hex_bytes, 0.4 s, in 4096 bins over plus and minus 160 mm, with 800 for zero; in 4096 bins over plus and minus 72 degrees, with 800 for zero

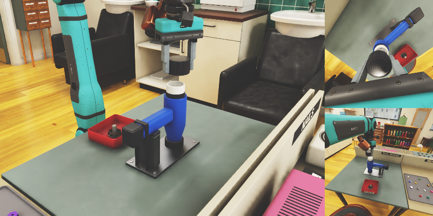R 42 238 763, 1 100 1, -93 1 -38, 58. Camera 477, 0 42 91, 100 -1 0

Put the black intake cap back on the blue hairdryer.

8198349147FA7FC7B2906
